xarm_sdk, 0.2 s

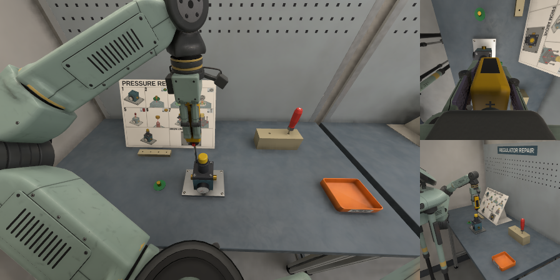R 552 -83 246, 1 0 -100, 94 -35 0, 41. Base. Camera 234 -26 484, 70 -24 -67, -32 -95 0
arm.set_servo_cartesian([552.1, -83.3, 246.2, 179.7, -0.2, 69.7])
arm.set_gripper_position(293)
base.move(0.0, 0.0, 0.0)

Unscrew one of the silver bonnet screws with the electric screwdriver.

arm.set_servo_cartesian([553.0, -83.6, 238.9, 179.9, 0.0, 69.7])
arm.set_gripper_position(226)
base.move(-0.1, 0.1, 0.0)
